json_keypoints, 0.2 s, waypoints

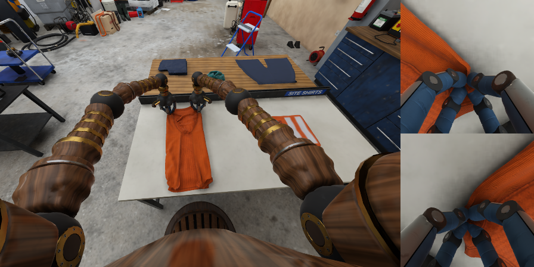R 890 -58 21, 0 0 -100, -2 100 0, 0, tips 0 -8 179, 15 0 176, -1 11 180, -12 2 179. L 885 175 23, 0 0 -100, -2 100 0, 5, tips 0 12 179, 13 -1 179, 0 -13 180, -14 -2 180. Base. Head -5 55. Camera 111 -5 804, 57 -5 -82, -9 -100 0
{"right": {"points": [889.2, -58.0, 140.8, 889.9, -67.5, 20.7, 889.5, -47.5, 20.8], "thumb": [0.0, -8.4, 179.4], "index": [14.6, 0.0, 176.1], "middle": [-1.2, 11.2, 180.3], "ring": [-11.9, 2.1, 179.0]}, "left": {"points": [884.5, 174.6, 142.6, 884.3, 187.5, 22.7, 884.7, 162.3, 22.6], "thumb": [0.0, 11.8, 179.2], "index": [13.0, -1.1, 179.3], "middle": [-0.2, -13.0, 180.3], "ring": [-13.6, -1.7, 179.9]}, "base": [0.0, 0.0, 0.000], "head": [-0.087, 0.958]}

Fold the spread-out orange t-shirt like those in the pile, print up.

{"right": {"points": [887.5, -58.4, 140.6, 888.9, -68.1, 20.6, 888.5, -48.1, 20.6], "thumb": [0.0, 23.3, 155.6], "index": [-20.7, 0.1, 148.2], "middle": [-0.1, -33.8, 142.3], "ring": [30.8, -0.2, 142.9]}, "left": {"points": [881.4, 175.5, 143.0, 883.2, 185.5, 23.0, 883.5, 165.5, 23.0], "thumb": [0.0, -20.0, 156.0], "index": [-31.5, 0.4, 142.6], "middle": [-0.4, 31.8, 142.0], "ring": [31.5, -0.3, 142.3]}, "head": [-0.089, 0.959]}
